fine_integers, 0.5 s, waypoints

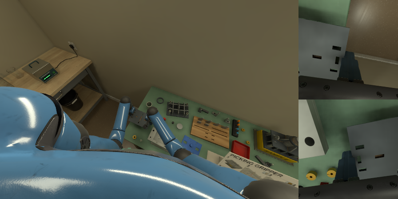R 396 83 33, 0 2 -100, 16 99 2, 0. L 427 279 34, 0 -2 -100, 16 99 -2, 0. Base. Camera 96 18 902, 51 14 -85, 27 -96 0
39575,8345,3330,2530,31304,315,0,42667,27922,3410,-2509,-31298,355,0,0,0,0

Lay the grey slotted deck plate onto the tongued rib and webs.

41210,7263,7178,2579,31259,597,43,43823,25679,7255,-2546,-31290,521,0,-8,67,5
